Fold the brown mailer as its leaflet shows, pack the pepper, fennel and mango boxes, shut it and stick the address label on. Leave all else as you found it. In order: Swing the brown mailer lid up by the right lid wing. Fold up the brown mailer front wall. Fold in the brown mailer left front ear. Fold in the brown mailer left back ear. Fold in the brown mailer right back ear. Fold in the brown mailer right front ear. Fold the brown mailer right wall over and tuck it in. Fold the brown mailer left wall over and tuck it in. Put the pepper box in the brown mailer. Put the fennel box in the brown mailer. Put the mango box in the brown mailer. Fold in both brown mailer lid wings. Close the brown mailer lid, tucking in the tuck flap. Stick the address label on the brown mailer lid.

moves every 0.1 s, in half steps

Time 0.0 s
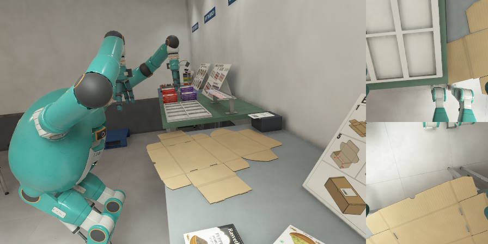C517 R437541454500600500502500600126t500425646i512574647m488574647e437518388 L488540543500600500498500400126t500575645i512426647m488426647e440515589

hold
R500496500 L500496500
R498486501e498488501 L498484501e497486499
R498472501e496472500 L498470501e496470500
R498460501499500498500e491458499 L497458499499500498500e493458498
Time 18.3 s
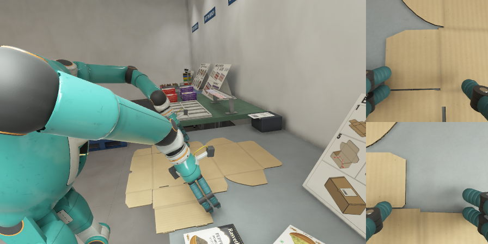C517 R506594376542589516518509402074t500454646i512545647m488545647e450507308 L494593474545589496508491401076t500545646i512455647m488450647e428517534

R506440500510502509500t500509500i500495500m500489500 L469454493501498504500t500491500i500511500m500499500
R510438503518504519500i500495500m500495500 L437466486504498509500t500495500i500512500m500499500
R514454503522506524500t500494500i500498500m500498500 L417484481504496511500t500496500i500512500e496482506
R518476502525506527500t500505499i500490499m500491499 L408500478506496510500t500489500i500512500e501492502
R518486502527506526500t500503500i500498500m500498500 L403508478507496512500t500488500i500513500
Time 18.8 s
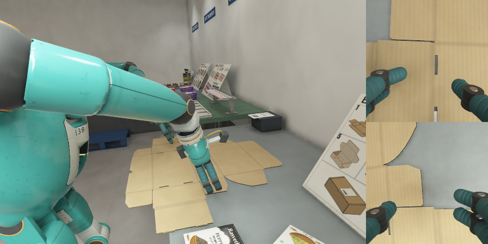C517 R509582377526592531510530405060t500459645i512536646m488535646e448500306 L474587469538593500512496401056t500534646i512471647m488450647e426512536

R518488502525506527500t500512499i500494500m500494500 L407508476507496512500t500488500i500513500
R517488504525506527500t500502500i500502500m500502500 L410508467505498513500t500487500i500513500
R515490505527506526500t500499500i500503500m500503500 L416510456503498514500t500487500i500512500
R516490502527506526500 L434512436503498512500t500487500i500507499
R516490502526506528500 L451514418500500511500t500497499m500504500e552530426
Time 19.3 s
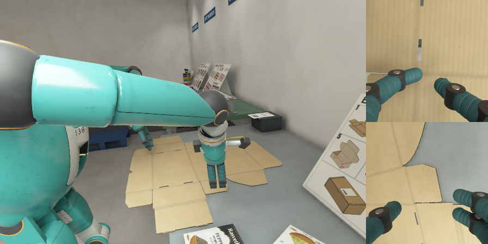C517 R513578378506585552494552415058t500462645i512537646m488537646e449506307 L453590456528596504514500401030t500515646i512487647m488450647e432518529

R516490502525506527500 L459516411500500511500t500491496i500509497m500513500
R517490504525506527500 L464518415500500511500t500498500i500501500m500507500
R515494505524510527500 L472528434499500509500m500512500
R512496504520512529500 L482538460498500505500m500512500
R510498505515516528500 L491544482m500512500
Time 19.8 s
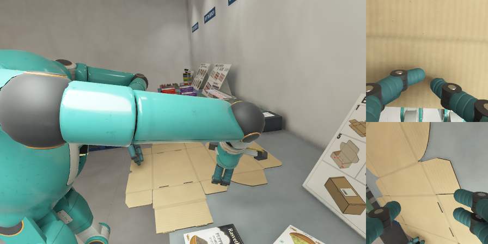C517 R517575379490571569471564429059t500462645i512538646m488537646e454514313 L445597438521598503514500401018t500513646i512489646m488465647e442527510

R510502503512518530500 L498542494m500512500
R507506502507520529500 L499534498m500512500
R506508504505522530500 L500526500m500512500
R505508502505522530500 L500514500m500512500
R505510502505522530500 Lm500512500
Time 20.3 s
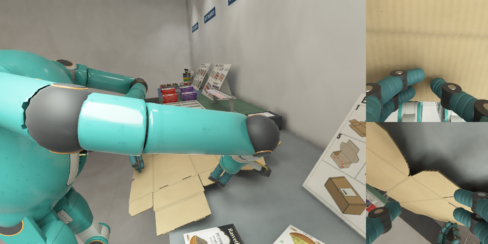C517 R518576380485563576441556442059t500462645i512538646m488537646e456519318 L445604438521598503514500401010t500513646i512489646m488481647e441532509

R505508502505522528500 Lt500492497i500505498m500504498
R506508504505522530500 Lt500485493i500511496m500508496
R505508502505522530500 Lt500501500i500499500m500503500
R506508504504522531500 Li500496502
R507506502503522529500 Li500493503
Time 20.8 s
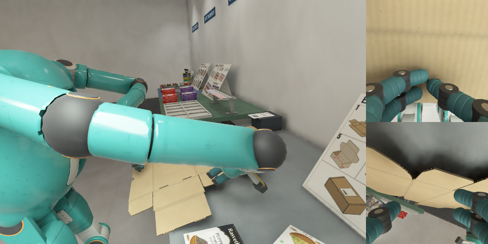C517 R520578381485556581417537459059t500462645i512538646m488537646e458522322 L445604438521598503514500401003t500510644i512492645m488488646e441532509

R505506502505520528500 Li500493503m500501501
R505508502505522530500 Li500494502
R506508504505522530500 Li500494502
R504508505505522530500
R505506502505522530500 Li500495502
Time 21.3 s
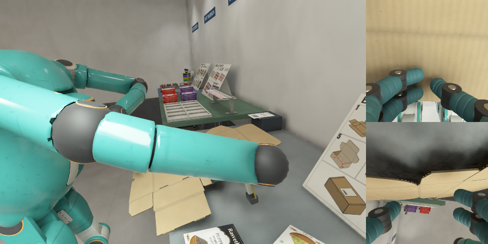C517 R521579382487548587403512479059t500462645i512538646m488537646e459526325 L445604438521598503514500401007t500512645i512488647m488489647e441532509

R505506502505522528500
R503508503505522528500
R505508502505522530500 Li500497501
R506506504505520530500 Li500498501
R506506504505520530500
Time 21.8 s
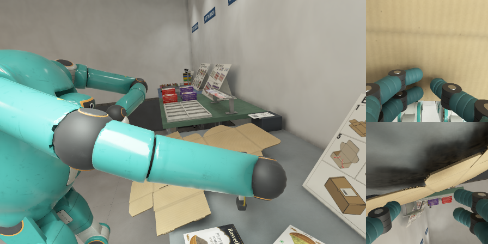C517 R523581383492541591401484498059t500462645i512538646m488537646e458529326 L445604438521598503514500401007t500512645i512487647m488489647e441532509

R505508502505522528500e497500493
R503508503505522528500 Li500499501
R505506502505522530500
R505506502505522530500 Li500499500
R505506502505522528500
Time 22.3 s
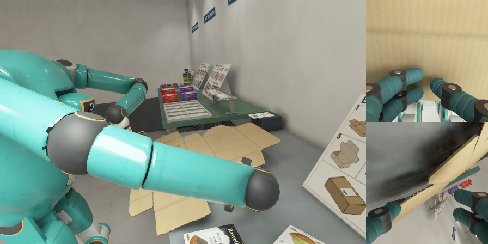C517 R524583384500537593411457517059t500462645i512538646m488537646e457530324 L445604438521598503514500401007t500512645i512487647m488489647e441532509

R503506503505522528500 Li500499500
R505506502505522530500 Li500499500
R505506502505522530500 Li500501500
R504508505505520528500
R503504501502512516500
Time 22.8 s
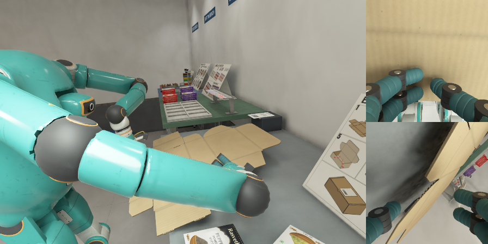C517 R526584385508534594431434530059t500462645i512538646m488537646e455530320 L445604438521598503514500401007t500512645i512488647m488489647e441532509

hold
hold
R501500502500500500500
Li500501500
R500500500501502502500
R501502502503510512500
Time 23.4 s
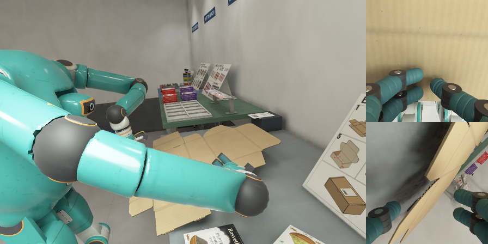C517 R526584385509534594432433531059t500462645i512538646m488537646e454530319 L445604438521598503514500401007t500512645i512488647m488489647e441532509

R503506503503518525500 Li500502499
R507508508505520530500
R510506515505520528500
R514506535502516523500 Li500501500
R519502553501510514500
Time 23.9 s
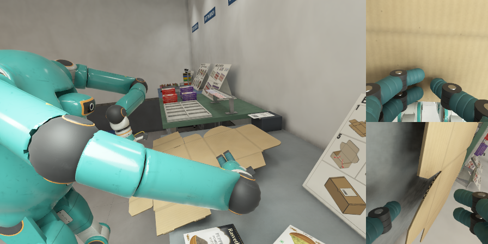C517 R528586389517534592456419538059t500462645i512538646m488537646e454530319 L445604438521598503514500401006t500512645i512489646m488489647e441532509

R522502560501506508500
R522504556
R516502547
R511502534
R507500517 Li500500501
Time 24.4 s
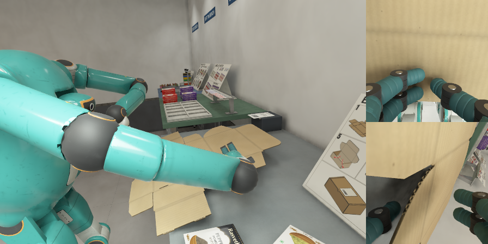C517 R533586403518535592460417539059t500462645i512538646m488537646e459532329 L445604438521598503514500401006t500512645i512489646m488489647e441532509

hold
Li500499501
Li500499500
Rt500504500i500496500m500496500
Rt500505500i500495500m500495500
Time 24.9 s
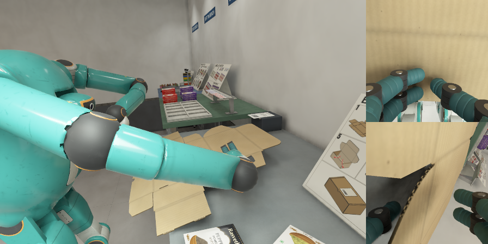C517 R533586404518535592460417539058t500462645i512537646m488537646e459532329 L445604438521598503514500401006t500512645i512489647m488489647e441532509

Rt500505500
Rt500505500i500495500m500495500
Rt500505500i500495500m500495500
Rt500505500i500495500
Rt500505500i500495500m500495500 Li500499501
